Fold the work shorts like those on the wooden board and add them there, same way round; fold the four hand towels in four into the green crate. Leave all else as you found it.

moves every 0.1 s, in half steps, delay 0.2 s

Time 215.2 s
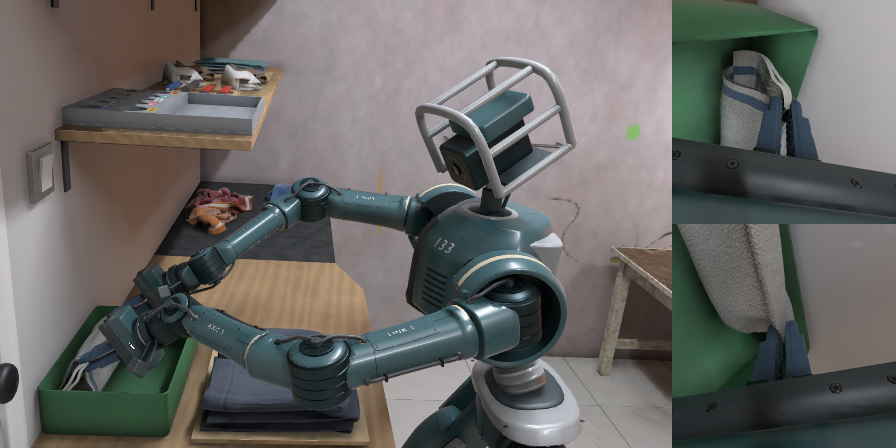C517 R398647549417555496445416498006e493594603 L400647501417555510445417498007e504612448

R523512500501500483500 L523512503501500483500
R522512502500500480500 L523512500500500480500
R522512502502500478500 L523512500502500478500
R523512503502500478500 L523512500502500478500
R522512502500500480500 L522514502500500480500
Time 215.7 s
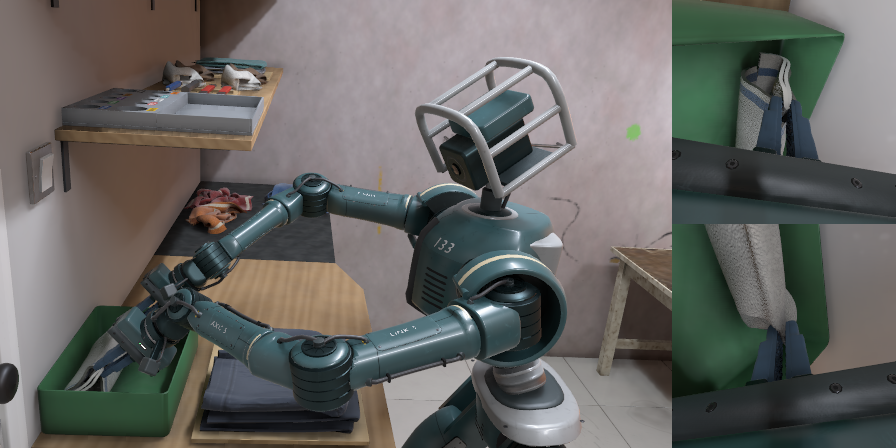C517 R405650549425566496434425497006e493592605 L407650502425565511434425497007e504611446

R519514502500500480500 L517514501500500480500
R516514502502500478500 L516514500500500480500
R514516501502500478500 L513514500500500480500
R513514500502502481500 L513514500500498480500
R513514500502500481500 L513514500502498478500e492490517
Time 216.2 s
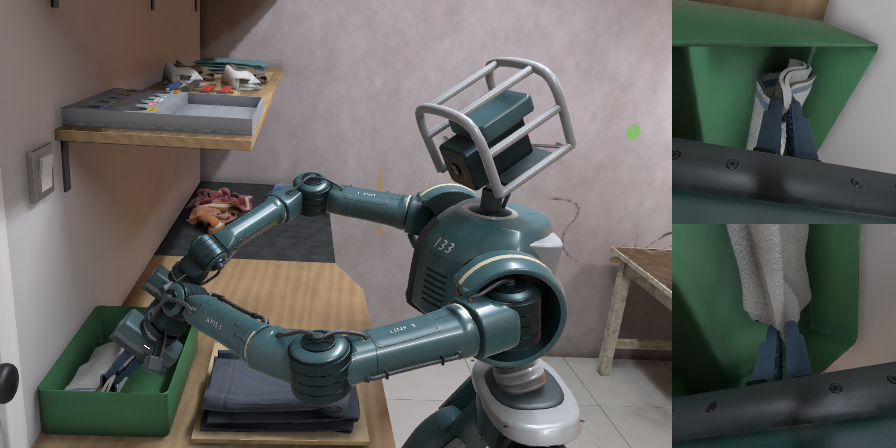C517 R410653550439580497421439496006e493592605 L412653502439578512421439497007e504610447

R514514501500500480500 L516514500502500478500
R515514504500500480500 L516514500500500480500
R513514503502500481500 L514514498499500482500
R514514501502500481500 L513514500499500482500
R516512502502500481500 L514512501501500483500
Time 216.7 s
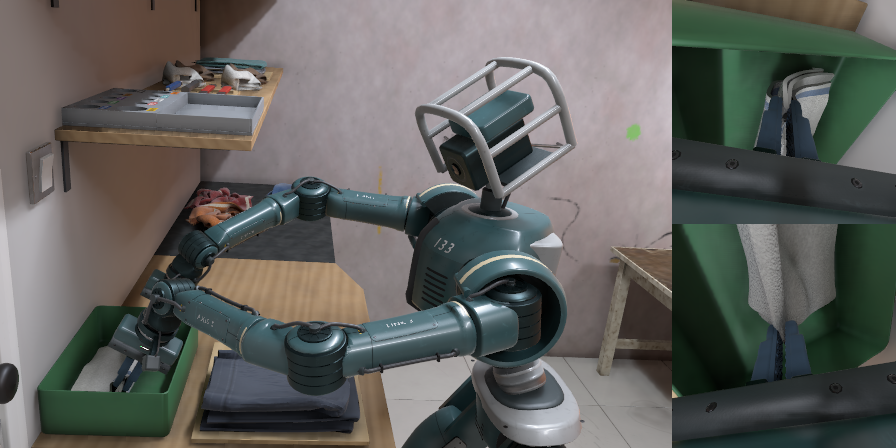C517 R414657550455589497411455496006e492594602 L416657502454588512411454496007e502608451

R519508502501500488500 L520508500500500487500
R522504502 L523504500501500493500
R523502503500500497500 L523502500
R522502502501500496500 L523502500500498497500
R514500501
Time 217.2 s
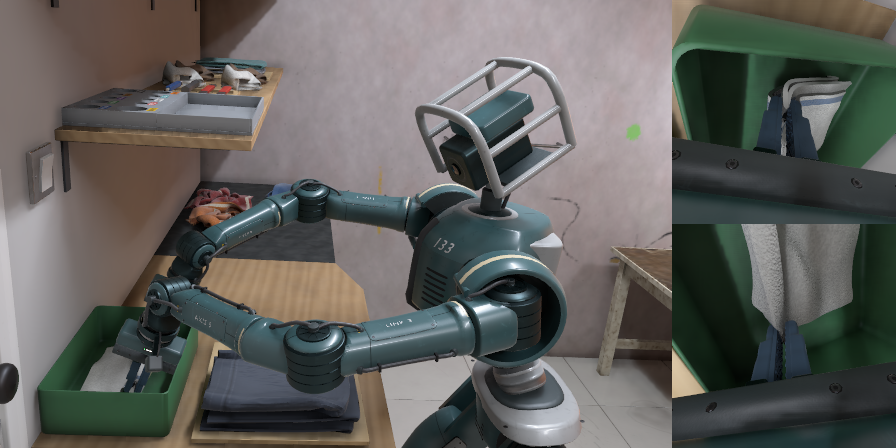C517 R419660550464593498407464496006e492595601 L421659502464593513407464496007e502609452

L504502498
hold
hold
R500506500500500500516 L500504500500500500515
R500510500 L500508500
L500508500
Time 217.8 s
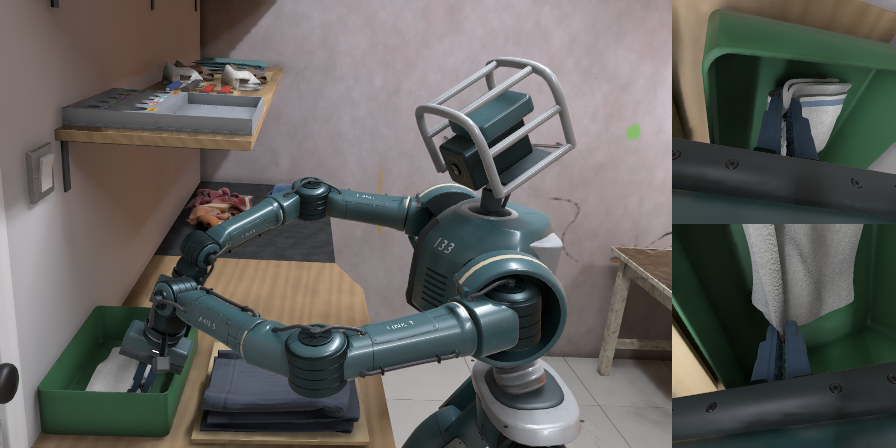C517 R421660550465594498406465496006e493594603 L423660502465593512406465496007e502609450

hold
hold
L500498500500500497500
R503492500500500497500 L503490500
R504482501 L506482502
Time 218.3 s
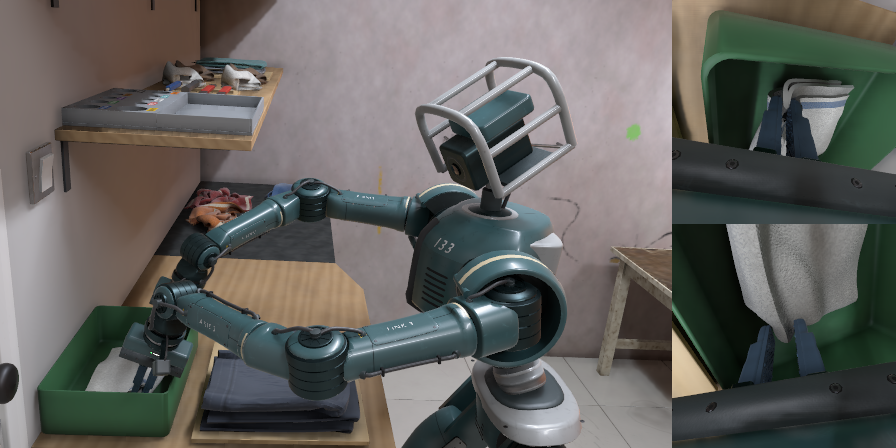C517 R421661550465594498406465496022e493595603 L423661502465593512406465496012e503610450

R507478501 L507478501501500498500
R507478501500500497503 L507478501500500497500
R507480501 L506478499500500497500
R507480501 L506478502
R507478501501500498500e500480497 L507480501500500497503
